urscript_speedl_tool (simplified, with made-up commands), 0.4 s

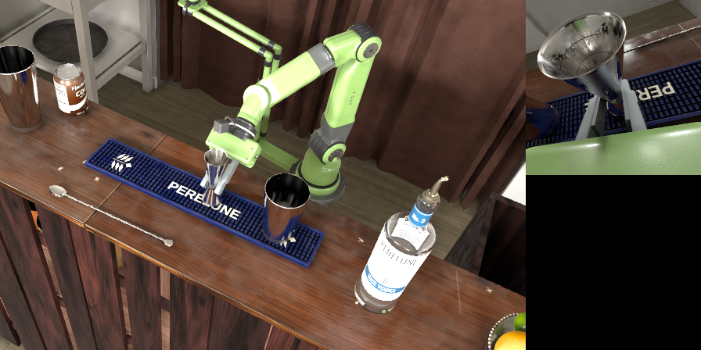R 0 894 750, -39 55 -74, -89 0 46, 24. Camera 952, 10 74 67, 99 -13 0

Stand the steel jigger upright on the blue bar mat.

speedl(in_tool([-0.009, 0.001, 0.006, 0.01, 0.00, 0.00]), a=5)
rq_move(231)
